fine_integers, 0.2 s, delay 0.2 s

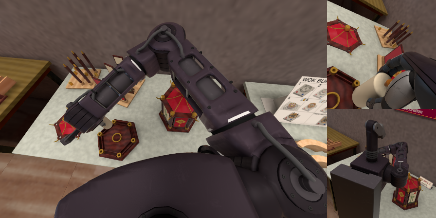R 338 205 273, 0 -1 -100, 87 49 -1, 35, tips 13 14 104, 20 62 106, 5 62 105, -9 35 47, -18 36 43. Base. Camera 114 -13 691, 46 -10 -88, -21 -98 0
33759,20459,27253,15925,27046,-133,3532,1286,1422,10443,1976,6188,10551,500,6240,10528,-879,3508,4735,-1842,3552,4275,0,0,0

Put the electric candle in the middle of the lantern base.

32795,22547,17329,15077,27559,-53,2050,1386,2971,10155,1894,5419,10406,500,5464,10324,-897,3523,4730,-1796,3508,4299,-2,9,0
